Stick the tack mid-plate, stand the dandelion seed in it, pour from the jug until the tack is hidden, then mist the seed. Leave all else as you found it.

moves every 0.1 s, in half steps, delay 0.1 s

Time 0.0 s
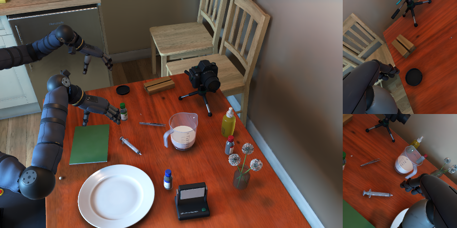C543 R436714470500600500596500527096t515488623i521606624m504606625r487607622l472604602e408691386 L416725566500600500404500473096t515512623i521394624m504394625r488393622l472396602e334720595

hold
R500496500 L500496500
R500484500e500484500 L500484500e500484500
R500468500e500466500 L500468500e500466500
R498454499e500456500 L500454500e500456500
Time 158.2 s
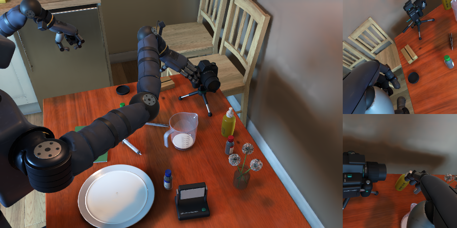C543 R508701522507598520595500470096t515471613i521622614m504623614r487623611l471619590e480673441 L400684543500600500408500460007t518469606i518437607m506457574r490460566l479461560e308675527

L501500498
hold
hold
hold
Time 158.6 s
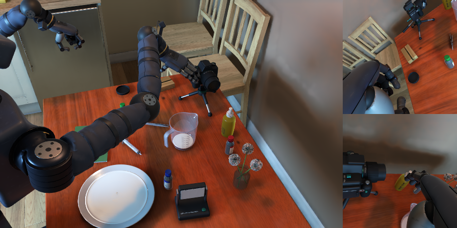C543 R509701522507598520595500469096t515471613i521622614m504623614r487623611l471619590e480673441 L400684543500600500408500460007t518469606i518437607m506457574r490460566l479461560e308675527

hold
Ri500499500
Rt500503502i500496503m500498501
Rt502508505i500491507m500493505r500496503l500498502
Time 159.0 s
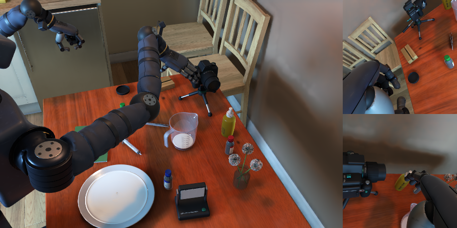C543 R509701522507598520595500469096t515471613i521622614m504623614r487623611l471619590e480673441 L400684543500600500408500460007t518469606i518437607m506457574r490460566l479461560e308675527

Rt501513508i500491507m500488508r500492506l500495505
Rt500514508i500488507m500491508r500488508l500489510
Rt501510505i500490505m500490506r500492505l500491508
Rr500491505
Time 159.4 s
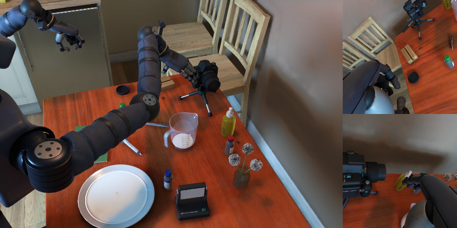C543 R509701522507598520595500469096t516482621i521612621m504613622r487616617l471614595e480673441 L400684543500600500408500460007t518469606i518437607m506457574r490460566l479461560e308675527

Rt499502501m500495502l501494504
hold
hold
R518486491505496503500t500503501i500495501m500497500r500497500l500498501
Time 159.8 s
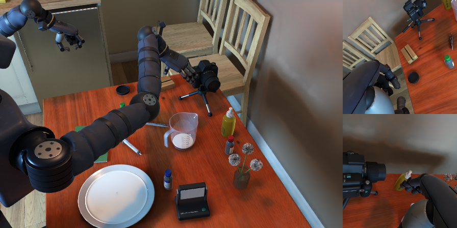C543 R509701522507598520595500469096t515487623i521606624m504607625r487607621l472605602e480673441 L400684543500600500408500460007t518469606i518437607m506457574r490460566l479461560e308675527

R541470482513490506500t500505501i500493501m500495500r500495500l500496502
R565458469520484509500t500507501r500495500l500496502
R580456460524478511500m500495500r500495500
R583470452523474508500t500504501i500498500m500499500
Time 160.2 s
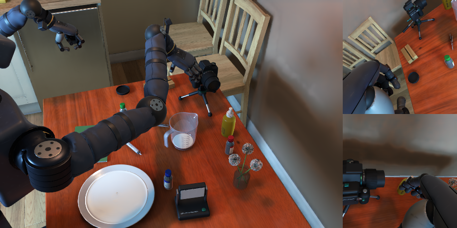C543 R514696520503597526596504474095t515491624i521600625m504603625r488603622l473599605e487673434 L400684543500600500408500460007t518469606i518437607m506457574r490460566l479461560e308675527

R579492447521470502500t500501500i500500501m500497500
R575516442519468496500i500501500e552536395
R571530437519468493500i500501500
R570538436517466492500
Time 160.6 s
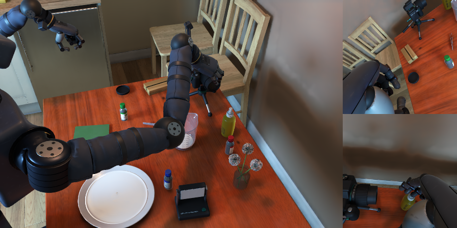C543 R533692509491590542599511498088t515496624i521599626m504599625r488600622l473597606e500678415 L400684543500600500408500460007t518469606i518437607m506457574r490460566l479461560e308675527

R571542437517466492500
R572546440518470495500
R574552441517472497500
R577558443516474498500
